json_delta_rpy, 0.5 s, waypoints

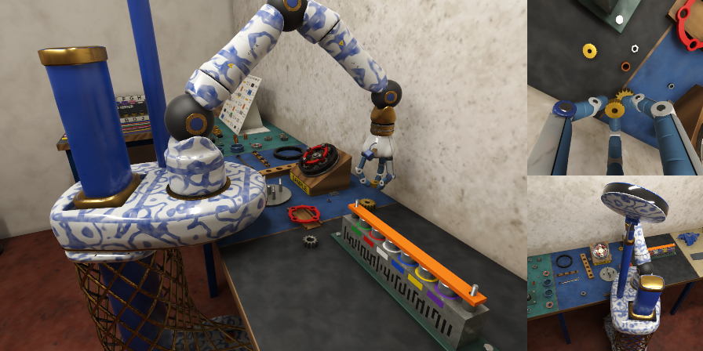R 546 102 106, 0 0 -100, -40 92 1, 22, tips 0 -20 145, 16 9 145, -16 9 145. Base. Camera 225 -709 509, 0 91 -41, 100 -2 -4

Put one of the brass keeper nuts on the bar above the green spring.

{"arm": {"position": {"x": -69.5, "y": -106.7, "z": 73.6}, "rotation": {"roll": 0.1, "pitch": 0.1, "yaw": 37.6}, "grip": 0.06, "thumb": {"thumb_x": 0.0, "thumb_y": 9.0, "thumb_z": -4.0}, "index": {"index_x": -12.7, "index_y": -7.0, "index_z": -6.8}, "middle": {"middle_x": 12.1, "middle_y": -6.4, "middle_z": -6.1}}, "base": {"forward": -0.1, "left": 0.0, "turn_left": 0.0}}
